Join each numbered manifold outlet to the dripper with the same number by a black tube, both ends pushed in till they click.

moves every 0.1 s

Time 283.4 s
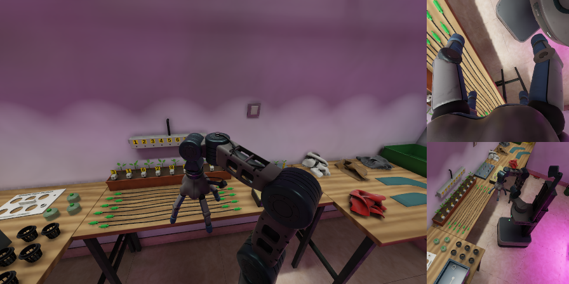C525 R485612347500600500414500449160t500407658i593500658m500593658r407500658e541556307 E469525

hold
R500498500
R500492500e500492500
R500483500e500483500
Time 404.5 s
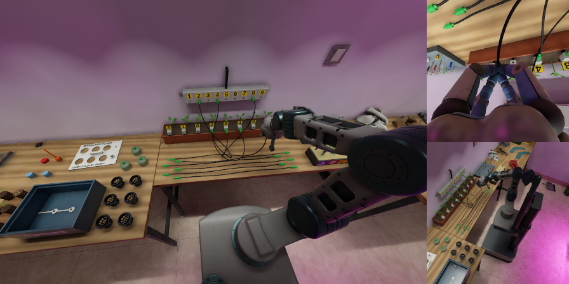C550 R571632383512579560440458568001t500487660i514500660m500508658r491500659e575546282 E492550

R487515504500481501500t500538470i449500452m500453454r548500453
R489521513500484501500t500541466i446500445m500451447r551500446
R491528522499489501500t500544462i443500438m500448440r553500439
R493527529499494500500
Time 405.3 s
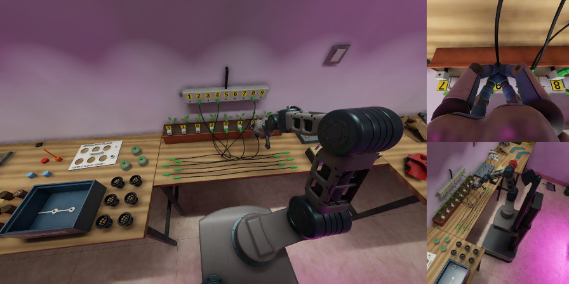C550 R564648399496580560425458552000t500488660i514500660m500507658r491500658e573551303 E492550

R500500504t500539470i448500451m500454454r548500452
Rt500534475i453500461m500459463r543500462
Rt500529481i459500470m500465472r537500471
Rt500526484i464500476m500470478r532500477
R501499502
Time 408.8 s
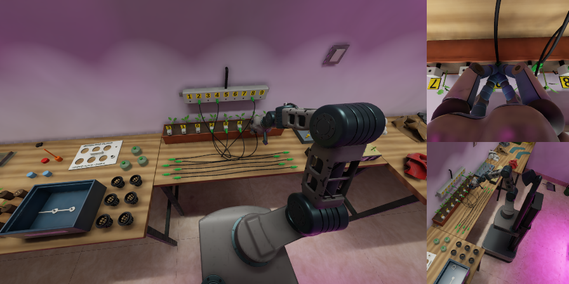C549 R564648407496578562426456550000t500488659i514500660m500506657r491500659e572553310 E492550

hold
hold
R500502502500500500500
hold
hold
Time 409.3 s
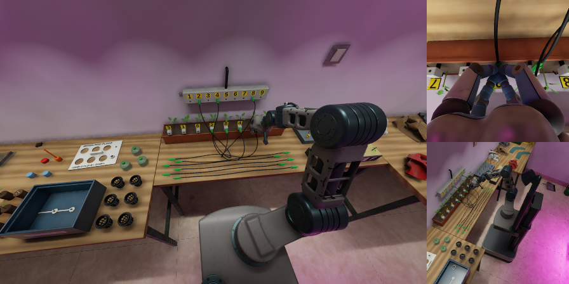C550 R564648406496579561426456551000t500488659i514500660m500506657r491500659e572553309 E492550

R499502503
R500502503
hold
R500502502t500540466i447500445m500453448r550500446
R500502501t500522483i466500473m500473476r530500474
R500502500t500498495i497500493m500504495r498500494
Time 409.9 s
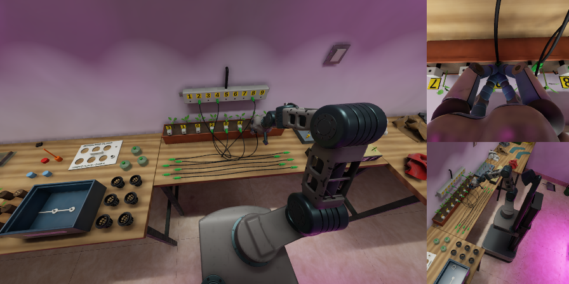C550 R564648406496578562426456551000t500487659i514500659m500507657r491500658e573553309 E492550

R500502499t500489498i510500498m500517500r485500499
R501501498t500488499i511500499
R501501496t500488501i512500501
R501496494t500494501i509500500r495500501
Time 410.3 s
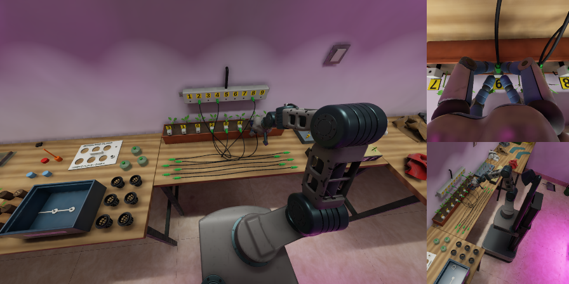C550 R564648406496578562426456551027t500475657i523500657m500521657r478500657e573553309 E492550

R501487489t500500501i502500501
R502479481i498500500
R502476473t500503500
R503475465
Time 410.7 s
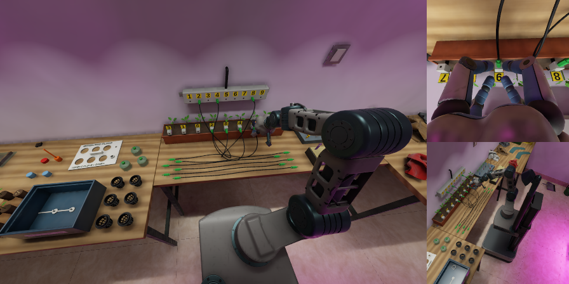C550 R565641398496578562426456551029t500475658i525500657m500523657r476500657e574549298 E492550

R503474459i499500500
R496475457500497500500
R483478460499492500500
R469483469499487500500
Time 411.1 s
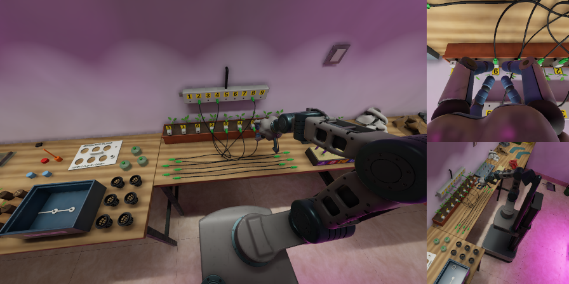C550 R562630380493578562423456547028t500476657i524500657m500523657r476500657e577546277 E492550

R458491480500483500500
R451496488500481500500
R449498492499480500500
R449499492499480500500
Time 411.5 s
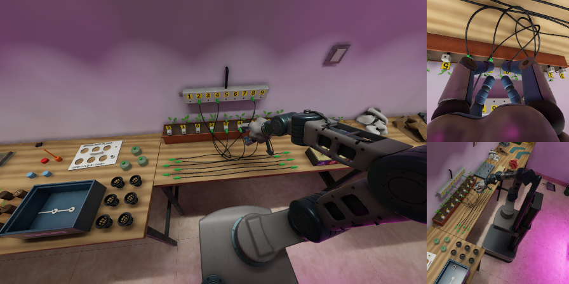C550 R542627374477578558414456525028t500476657i524500657m500523657r476500657e578546274 E492550

R450499492500481500500
R450499493500481501500
R450499494500481501500
R450500494500481501500
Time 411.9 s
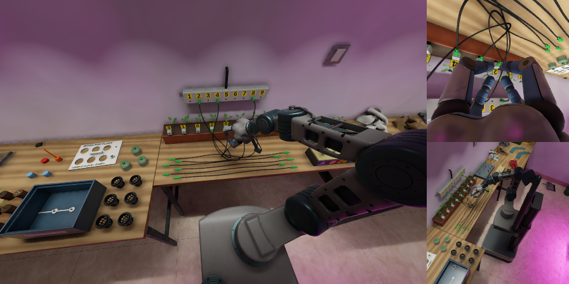C550 R520627370462578549410456500028t500476657i524500657m500523657r476500657e576546280 E492550

R450501494500481500500
R451501495500481500500
R451501495500481501500
R450501495500481501500
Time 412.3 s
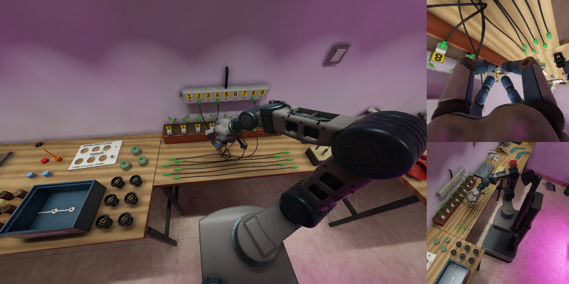C550 R498627368450578536414456475028t500476657i524500657m500523657r476500657e570546291 E492550

R450502496501481501500
R449504497501481500500
R450505499500481500500e473509533
R449506500500481501500e470511536
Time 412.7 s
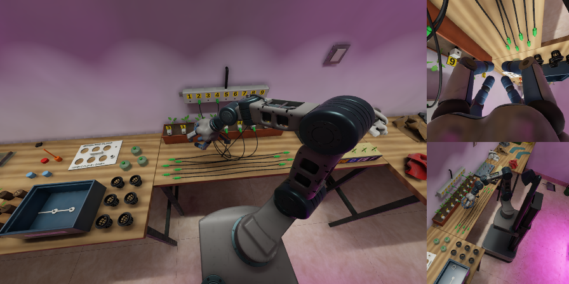C550 R476629366442578521424457452028t500476657i524500657m500523657r476500657e559548305 E492550

R449507501500481501500e468513536
R449507502500482501500
R449510504500482501500
R451514504500482501500
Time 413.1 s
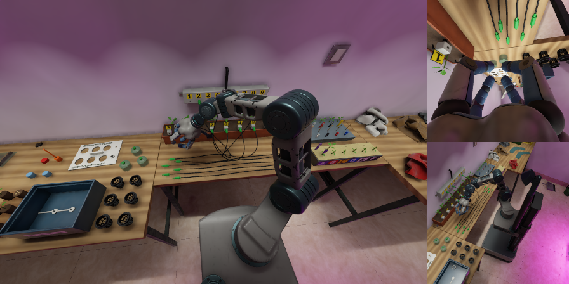C550 R454632366438578504441456433028t500476657i524500657m500523657r476500657e544555321 E492550

R457521503500484501500
R468529502501489501500
R481536502501494501500
R492538501500497501500
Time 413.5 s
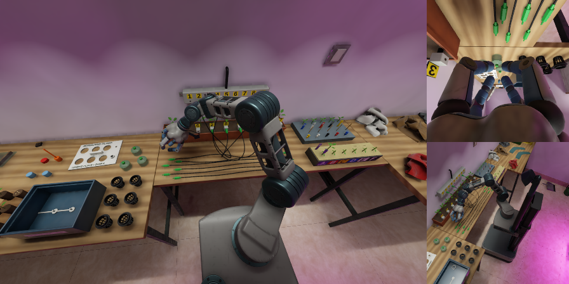C550 R440644367438578493454456423028t500476657i524500657m500523657r476500657e530563334 E492550

R498538501
R501533500
R501525500
R501516500
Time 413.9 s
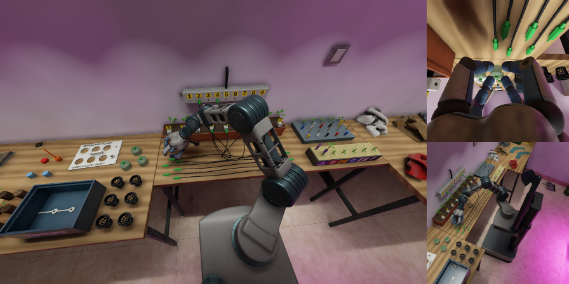C550 R439658367437577492455455423028t500476657i524500657m500523657r476500657e526569338 E492550

hold
hold
hold
R500500500
hold
